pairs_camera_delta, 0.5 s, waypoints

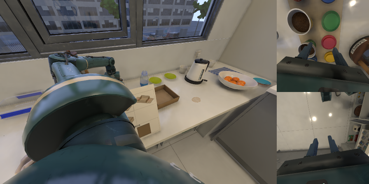R 416 344 147, 1 76 65, -50 -56 66, 34. L -198 -51 772, 2 77 64, -99 9 -7, 68. Base. Head 60 40. Camera 563, 0 -77 -64

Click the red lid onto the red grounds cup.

R: position x=+0 y=+0 z=+0 rotation rx=+0.2 ry=+0.3 rz=+0.4 | L: position x=-18 y=-1 z=+6 rotation rx=+0.2 ry=+0.1 rz=+0.2 | base forward=+0 left=+0 turn_left=-0.1
